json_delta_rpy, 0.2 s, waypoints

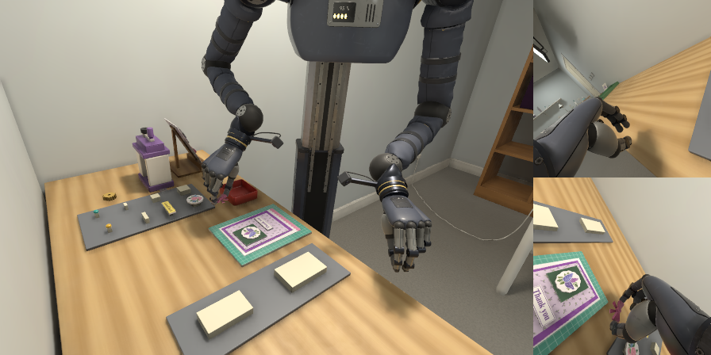R 222 -314 86, -5 -19 -98, 88 -48 5, 23, tips 15 20 124, 15 71 125, 6 44 69, -10 41 61, -21 40 55. L 444 72 74, 48 1 -88, -88 4 -48, 13, tips 15 -33 125, 24 -60 126, 6 -60 125, -10 -41 66, -21 -39 60. Base. Camera 883 -200 477, -89 1 -45, 0 100 2

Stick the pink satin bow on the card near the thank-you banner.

{"right": {"position": {"x": 4.4, "y": 23.8, "z": -2.1}, "rotation": {"roll": 0.5, "pitch": 0.1, "yaw": 9.0}, "grip": 0.09, "thumb": {"thumb_x": -0.4, "thumb_y": 4.3, "thumb_z": -0.1}, "index": {"index_x": 0.8, "index_y": -4.6, "index_z": -0.5}, "middle": {"middle_x": -0.1, "middle_y": 0.0, "middle_z": 0.7}, "ring": {"ring_x": -0.1, "ring_y": 0.2, "ring_z": 0.5}, "little": {"little_x": 0.0, "little_y": -0.1, "little_z": 0.8}}, "left": {"position": {"x": 0.1, "y": -0.1, "z": 0.0}, "thumb": {"thumb_x": -0.1, "thumb_y": 0.7, "thumb_z": -0.1}, "middle": {"middle_x": 0.0, "middle_y": -0.1, "middle_z": 0.1}, "little": {"little_x": 0.2, "little_y": 0.0, "little_z": 0.1}}}
